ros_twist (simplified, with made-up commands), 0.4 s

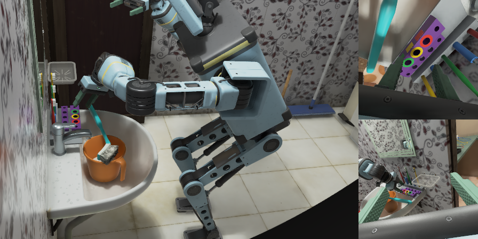R 413 -411 328, 75 66 -7, 66 -75 -2, 110. L 599 -14 89, 49 1 -87, 77 47 44, 52. Base. Camera 608 1328 1027, -24 -77 -59, -97 21 12

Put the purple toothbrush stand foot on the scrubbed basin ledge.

right_twist: {linear: {x: 0.000, y: 0.000, z: 0.000}, angular: {x: 0.00, y: 0.00, z: 0.00}}
right_gripper: {position: 0.110}
left_twist: {linear: {x: 0.001, y: 0.001, z: -0.001}, angular: {x: 0.95, y: 0.01, z: -1.69}}
left_gripper: {position: 0.057}
cmd_vel: {linear: {x: 0.000, y: 0.000}, angular: {z: 0.000}}
